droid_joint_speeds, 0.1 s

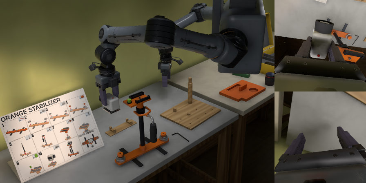R joints 71 61 -90 113 -78 -15 140, 395 -309 104, 0 0 -100, 0 100 0, 94. L joints 125 42 -131 95 -72 24 -80, 524 321 310, 0 0 -100, -61 -80 0, 50. Torso joints 515. Base. Camera 37 1618 1049, 24 -86 -46, -97 -24 -6

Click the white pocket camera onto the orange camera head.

[0.01, 0.01, 0.00, 0.02, -0.01, 0.01, 0.01, 0.00, 0.55, 0.00, -0.12, 0.37, -0.09, 0.24, -1.59, 0.57, -0.006, 0.000, 0.000, 0.00]
